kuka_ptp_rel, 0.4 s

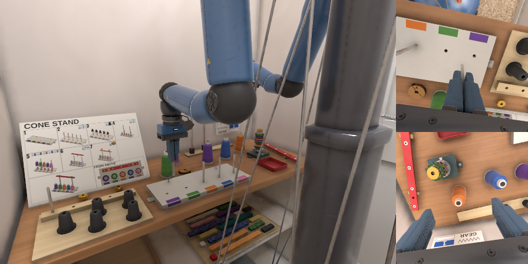R joints 12 14 98 0 -113 -12, 502 -307 257, 0 0 -100, 0 100 0, 94. L joints -3 -18 113 0 -96 3, 321 206 148, 0 1 -100, -1 100 1, 7. Torso joints 831. Base. Camera -324 498 424, 82 -51 -25, -52 -85 0

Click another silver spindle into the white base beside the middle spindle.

R: PTP_REL {A1 0.00, A2 -0.05, A3 0.10, A4 0.00, A5 -0.03, A6 0.00}
L: PTP_REL {A1 -9.32, A2 0.23, A3 -7.70, A4 0.02, A5 7.50, A6 9.30}
L: GRIP(0.0)
